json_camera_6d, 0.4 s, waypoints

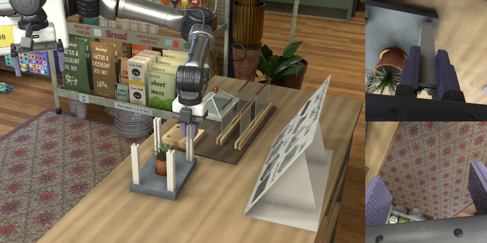R -354 -136 1216, 1 88 47, -96 14 -25, 94. L 22 31 1465, 0 88 47, 95 15 -29, 18. Base. Camera 840, -1 -88 -47
{"right": {"position": [-0.354, -0.136, 1.216], "rotation": [0.286, 0.448, -0.847, -0.958, 0.143, -0.248], "gripper": 0.094}, "left": {"position": [0.022, 0.031, 1.465], "rotation": [0.326, -0.448, 0.833, 0.946, 0.152, -0.288], "gripper": 0.018}, "base": [0.000, 0.000, 0.000]}

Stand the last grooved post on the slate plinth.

{"right": {"position": [-0.354, -0.136, 1.216], "rotation": [0.287, 0.448, -0.847, -0.958, 0.143, -0.249], "gripper": 0.094}, "left": {"position": [0.022, 0.033, 1.466], "rotation": [0.326, -0.448, 0.833, 0.946, 0.153, -0.288], "gripper": 0.038}, "base": [0.000, 0.000, 0.000]}
